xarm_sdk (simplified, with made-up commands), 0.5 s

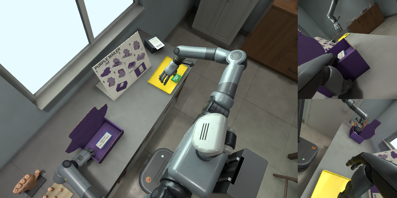R 402 -467 112, 2 0 -100, 26 96 0, 90, tips 17 -7 124, 28 100 125, 6 100 125, -17 100 121. L 524 247 17, -1 -24 -97, 2 97 -24, 3, tips 17 -40 121, 25 -60 124, 6 -60 125, -14 -61 121. Camera 189 248 1232, 19 -40 -90, -83 -55 6
right.set_servo_cartesian([402.3, -467.1, 111.6, 179.7, 0.9, 164.8])
right.set_gripper_position(800)
right.move_thumb(16.9, -6.7, 123.8)
right.move_index(28.5, 100.2, 125.0)
right.move_middle(5.6, 100.1, 124.8)
right.move_ring(-17.3, 99.8, 121.2)
left.set_servo_cartesian([523.9, 246.5, 17.0, -166.0, -0.1, 178.9])
left.set_gripper_position(30)
left.move_thumb(17.0, -40.1, 121.4)
left.move_index(24.7, -59.9, 124.4)
left.move_middle(5.6, -60.1, 124.6)
left.move_ring(-13.8, -60.9, 121.1)

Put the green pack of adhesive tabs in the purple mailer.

right.set_servo_cartesian([379.5, -569.8, 73.0, 180.0, 0.2, 177.9])
right.set_gripper_position(797)
right.move_thumb(17.0, -5.8, 123.7)
right.move_index(28.3, 100.1, 125.1)
right.move_middle(5.6, 99.8, 124.7)
right.move_ring(-17.0, 100.0, 121.2)
left.set_servo_cartesian([521.9, 247.1, 6.1, -165.9, -0.7, 178.9])
left.set_gripper_position(0)
left.move_thumb(19.9, -57.3, 114.7)
left.move_index(23.6, -47.2, 120.5)
left.move_middle(5.6, -52.4, 121.4)
left.move_ring(-13.7, -57.1, 120.0)
